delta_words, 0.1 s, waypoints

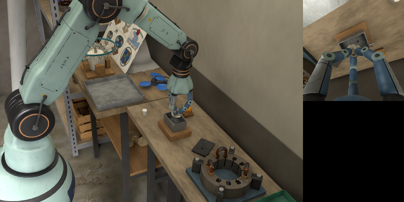R 107 706 1012, -3 100 0, 50 2 87, 9, tips 0 -12 147, 11 6 146, -11 6 146. Base. Camera 1659, 1 55 83, 100 -2 0

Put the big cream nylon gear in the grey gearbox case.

R down 8 near 12 cw 5 close 9t500506497i493496497m506498497 B500500500
